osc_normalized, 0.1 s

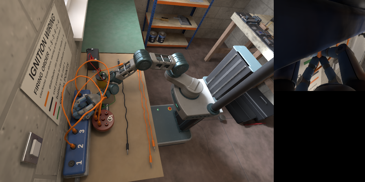R 826 139 986, 78 62 7, -48 54 69, 12, tips 0 -19 155, 19 0 156, 0 13 159, -13 0 159. Base. Camera 638 479 1715, -20 -53 -83, -98 15 14

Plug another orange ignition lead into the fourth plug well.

[0.000, 0.000, 0.000, 0.000, 0.000, 0.000, 1.00, 0.000, 0.000, 0.000, 0.000, 0.000, 0.000, 0.000, 0.000, 0.000, 0.000, 0.000, 0.000, 0.000, 0.000, 0.000]
